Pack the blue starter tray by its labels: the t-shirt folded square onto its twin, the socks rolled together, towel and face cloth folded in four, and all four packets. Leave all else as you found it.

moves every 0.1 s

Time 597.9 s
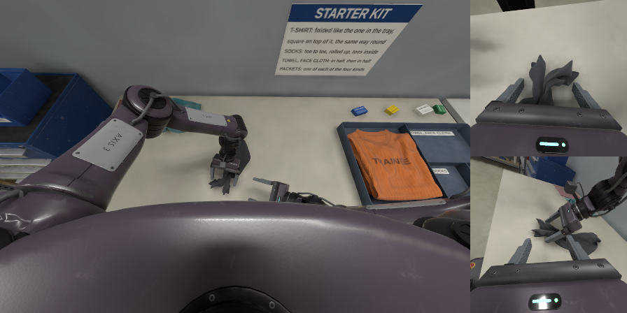C563 R513652293417539539523460589071e621569261 L482678308486586450404500527100e445567312 E500563

R513497498 L497500484510496498492
R507498498 L499501482510495497500e468503498
L501501484510494497483e472508496
L502501486510493498500e477508495
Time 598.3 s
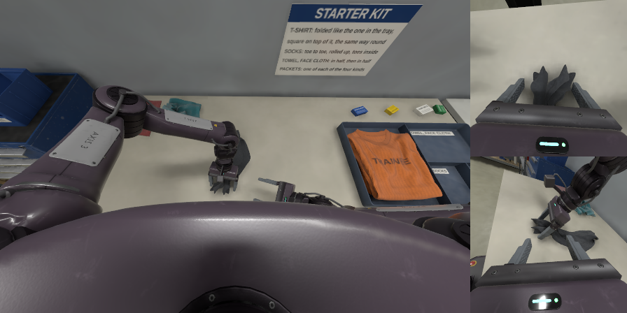C563 R517651292417539539523460589071e623566258 L482678301493593464402500519091e431568312 E500563

L503500488510493498475e480509494
L505500491510493498500e483512493
L506500494511493499478e487513493
L504501496511493499500e491509495
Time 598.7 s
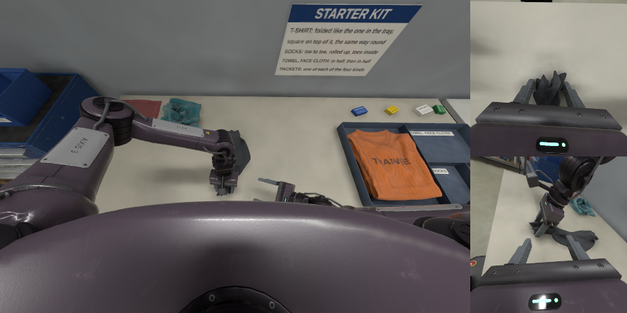C563 R517651292417539539523460589071e623566258 L484678298497597476400500510059e423573309 E500563

L502501498509493499470e493504497
L500500499507494499500
L499500500505495500500e494506496
hold
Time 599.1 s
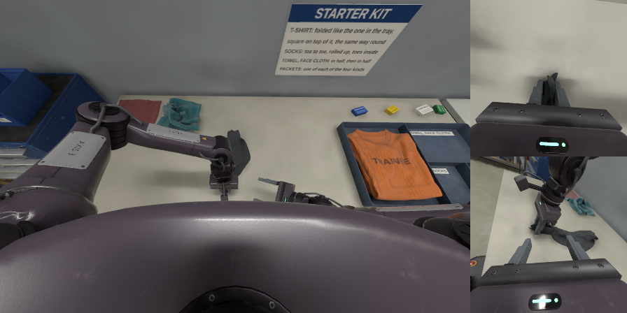C563 R517651293417539539523460589071e623566258 L485679297500599489400500499022e420575307 E500563

hold
L499499500
L499499500501500500495
hold
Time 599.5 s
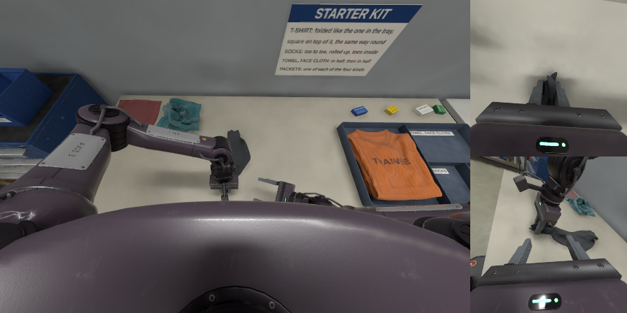C563 R517651292417539539523460589071e623566258 L485679297500600490400500498022e420575307 E500563

hold
hold
hold
L499500499
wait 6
L500499500
hold
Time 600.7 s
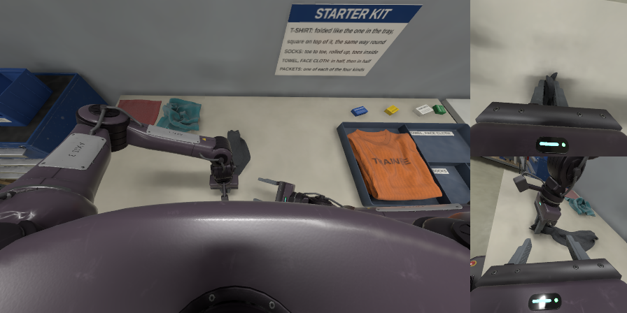C563 R517651292417539539523460589071e623566258 L485679297500600490400500498017e420575307 E500563

hold
L499500499
L499500499500500500523
hold
L499500501501501500533
L499500509505505500500
L500499517508509499500e501500500
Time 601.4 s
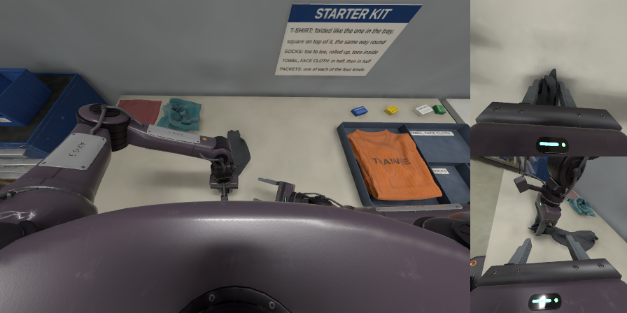C563 R517651293417539539523460589071e623566258 L485679299499600493400500502046e420575307 E500563

L502500522507511499500e499504498
L502501522504510500488e501503499
L501501515501508500500e503499501
L500500507500505500500
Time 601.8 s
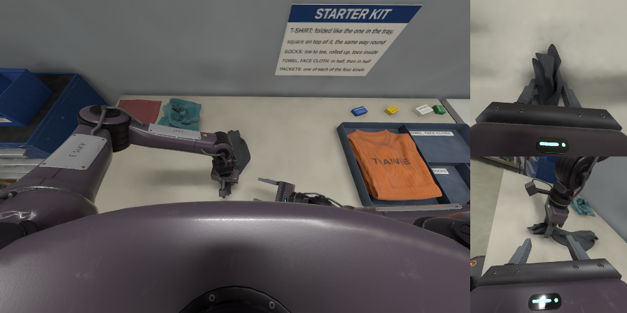C563 R517651293417539539523460589071e623566258 L486679308500600500401500516050e420575307 E500563

L499500502501502500500
hold
hold
L499500500500500500477
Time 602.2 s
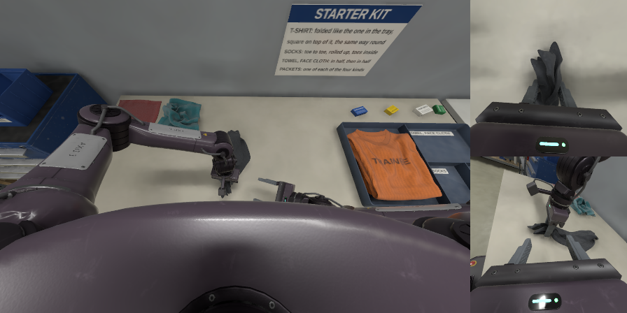C563 R517652293417539539523460589071e623566258 L486679309500600500402500518039e420575307 E500563

hold
hold
hold
L498500499500500500493
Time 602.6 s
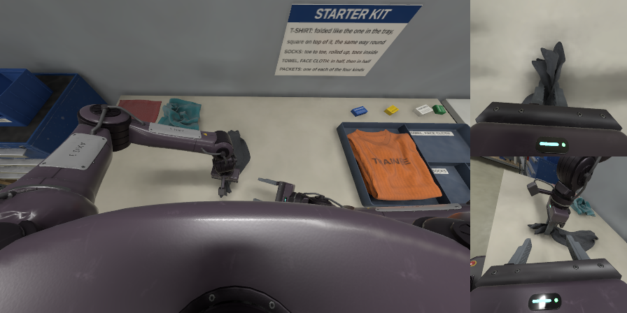C563 R517651292417539539523460589071e623566258 L486679309500600500402500518016e420575307 E500563

hold
L499500499
hold
hold
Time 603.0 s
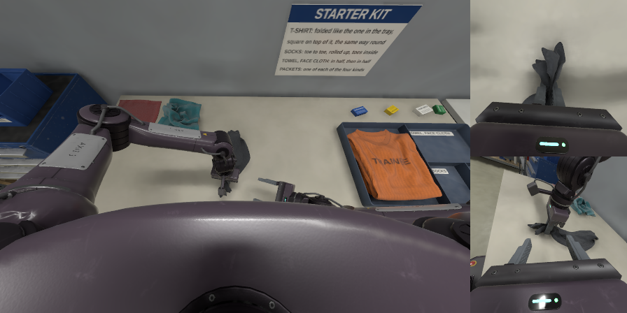C563 R517651292417539539523460589071e623566258 L486679309500600500402500518010e420575307 E500563

hold
hold
hold
hold
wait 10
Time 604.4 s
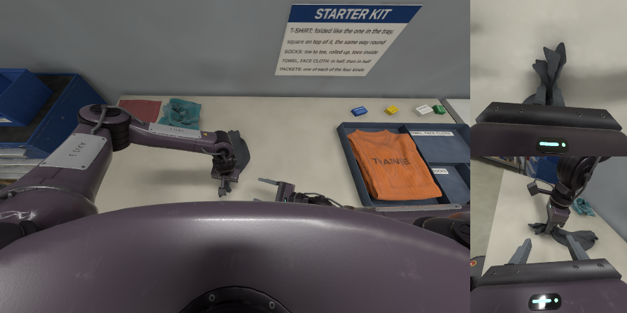C563 R517651292417539539523460589071e623566258 L486679309500600500402500518010e421575307 E500563

R494496500501501502500 L499496499498500500500
R487492501501501505500 L498491499495500501500
R481489501501502509500 L497486499491500502500
R478487502502503511500 L497484499489500502500
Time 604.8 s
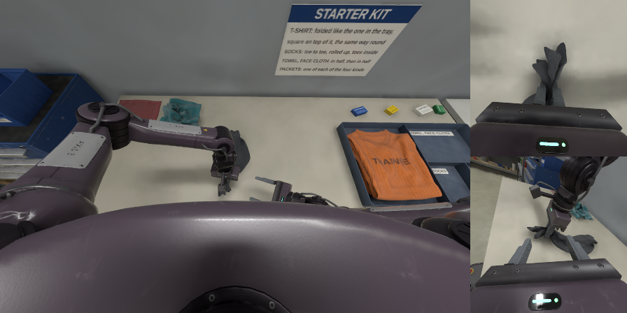C563 R512649293415532541528461588071e621570261 L486676309498600492402500518010e421574308 E500563

R477489502502503509500 L497485500487500502500
R477491502502502506500 L497486499485500503500
R478492502503501504500 L497486499485500503500e518489508
R480492503503501503500 L498487500485500503500e522485509
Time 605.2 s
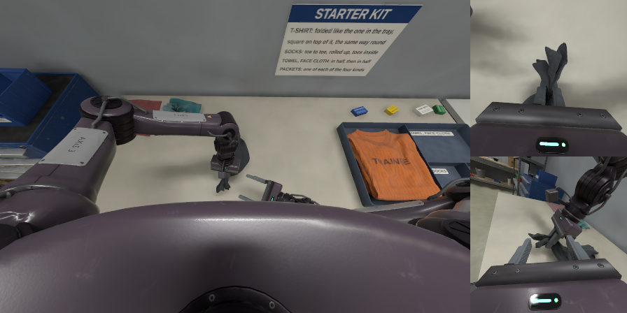C563 R503644294413521545535462586071e617578265 L485670309495596471402500518010e426570310 E500563

R480493502502501503500 L497487500484500503500e525486508
R480494502502501503500 L497488500484500503500e527488506
R481495502502501502500 L496489500485500503500e531490506
R482495502502501502500 L496490501485500503500e535493503
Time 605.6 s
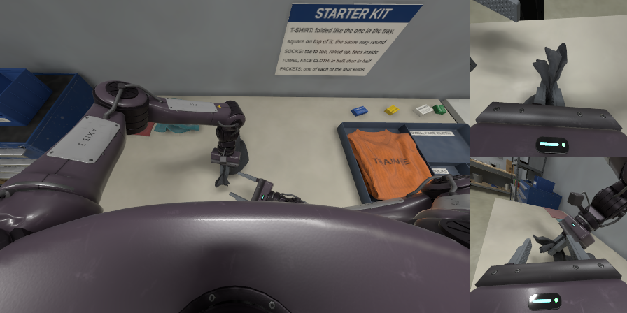C563 R494642296413516547538461584071e613583268 L484664309490586450402500519010e437564313 E500563

R483496502502501503500 L496491501484500503500e542496499
R485498502503501503500 L497492500485500503500e547500496
R488498501502501502500 L497494500488500503500e546502492
R492499501501501502500 L499495500492500502500e539503491
